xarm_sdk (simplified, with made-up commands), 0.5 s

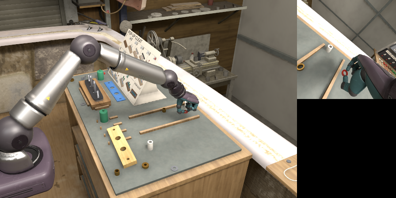R 756 86 71, 0 0 -100, 100 5 0, 7, tips 17 31 107, 18 61 109, 6 45 64, -10 42 58, -22 41 52. Base. Camera 150 -806 792, 36 77 -52, 91 -42 0
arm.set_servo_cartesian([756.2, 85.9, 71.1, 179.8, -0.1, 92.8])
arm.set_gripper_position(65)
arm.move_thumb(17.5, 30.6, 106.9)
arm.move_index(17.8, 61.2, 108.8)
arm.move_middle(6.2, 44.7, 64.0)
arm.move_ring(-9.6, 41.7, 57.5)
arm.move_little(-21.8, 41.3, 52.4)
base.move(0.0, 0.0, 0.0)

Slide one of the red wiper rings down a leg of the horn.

arm.set_servo_cartesian([650.8, 201.6, 104.4, 180.1, 0.1, 107.1])
arm.set_gripper_position(0)
arm.move_thumb(17.5, 34.2, 104.6)
arm.move_index(19.0, 56.0, 106.0)
arm.move_middle(6.2, 44.8, 63.9)
arm.move_ring(-9.7, 41.1, 57.9)
arm.move_little(-21.2, 40.6, 52.3)
